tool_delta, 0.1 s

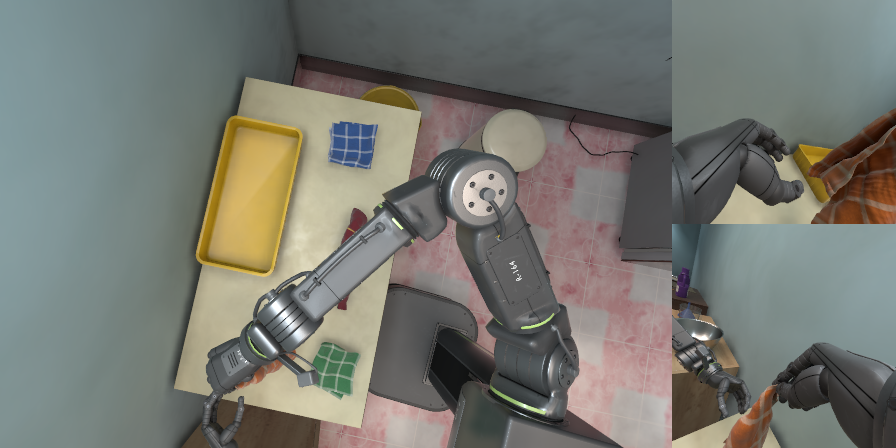R -167 630 -211, -16 88 -44, -86 -34 -37, 0, tips 13 44 101, 19 46 107, 3 37 105, -11 38 102, -23 40 92. L -230 825 -310, 32 27 91, 94 0 -33, 34, tips 13 -16 104, 17 -62 105, 3 -63 105, -11 -63 102, -23 -64 92. Base. Camera 995, 0 100 8, 100 0 0

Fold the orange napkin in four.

R501498499502502494500t504519488i497480491m501494496r500501500l500501500 L500498505499502500500t500500500i500500500m501500500r500500500l500500500 B500500500
